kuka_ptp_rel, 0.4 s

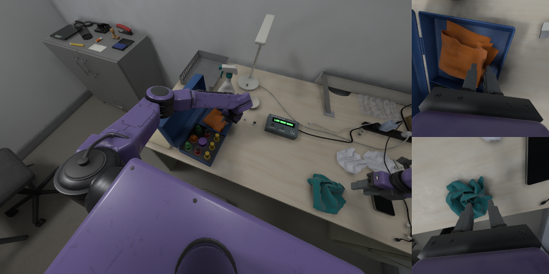R joints 66 87 101 98 60 92 -15, 436 -501 122, 0 0 -100, -3 -100 0, 34. L joints 73 18 85 72 32 105 22, 564 115 46, 8 27 -96, -4 -96 -27, 19. Torso joints 753. Base. Head 25 62. Camera 109 27 699, 43 20 -88, 42 -91 0

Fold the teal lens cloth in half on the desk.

L: PTP_REL {A1 4.47, A2 3.06, A3 2.03, A4 6.40, A5 2.86, A6 3.80, A7 -0.54}
